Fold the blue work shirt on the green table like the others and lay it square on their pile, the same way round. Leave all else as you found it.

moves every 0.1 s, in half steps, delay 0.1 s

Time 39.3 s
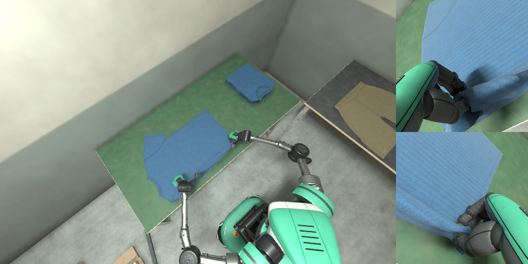C566 R550829376513598484437520575001t516541623i521557625m503556625r488551622l472553609e641783342 L462814302513598484563479425000t517456622i522440625m504442625r488446622l472445609e475770206

R521498474 L521498476 B516500500
R521500476l500499500 L521498476 B516500501
R521500474t502522490 L521500474 B517500501
R521498474 L522498472 B518500500
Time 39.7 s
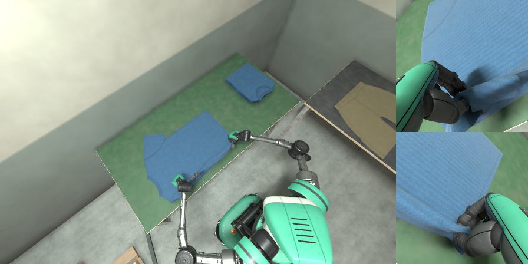C566 R550829376513598484437520575000t516540623i521556625m504555625r488551622l472553609e642782346 L462813302513598484563480425000t517456622i522440625m504442625r488446622l472445609e470770206

R521500476 L521500474 B517500500
R521500474 L521500474 B517500500
R524500472 L523498474 B517500500
R523498474 L523498474 B517500500
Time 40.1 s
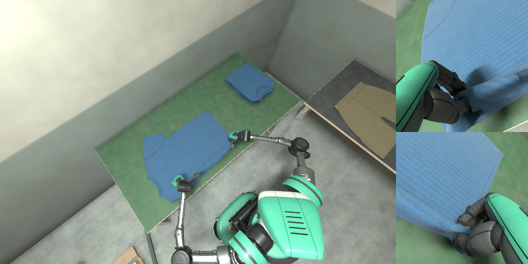C566 R550829376513598484437520575000t516540623i521556625m504555625r488551622l472552609e643782351 L462813302513598484563480425000t517456622i522440625m504442625r488446622l472445609e466770206

R521500474 L521500476e501490474 B516500500
R519500475 L521498476 B516500500
R519500475 L521498476 B516500500
R519498475 L519498475 B516500500
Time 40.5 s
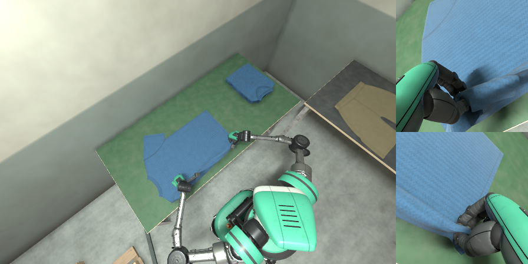C566 R550829376513598484437520575000t516540623i521556625m504555625r488551622l472552609e644781355 L462813302513598484563480425000t517456622i522440625m504442625r488446622l472445609e462768206

R521500478e522486494 L519500477 B515500500
R518500479 L518498479 B514500500
R518498479 L518498479 B513500500
R516500479 L516500479 B512500500
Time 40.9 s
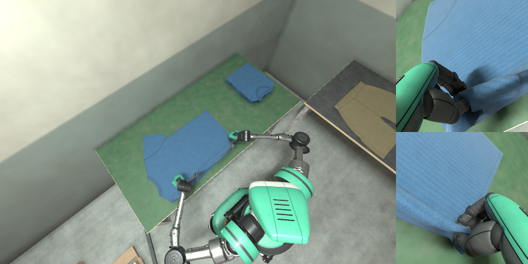C566 R549829376513598484437520575000t516540623i521556625m504555625r488551622l472552609e645778358 L462813303513598484563479425000t517456622i522440625m504442625r488446622l472445609e459767207

R516498483 L514500482 B512500500
R513500484 L513498484 B511500500
R513500486 L513498484 B510500500
R511500486 L513500486 B508500500
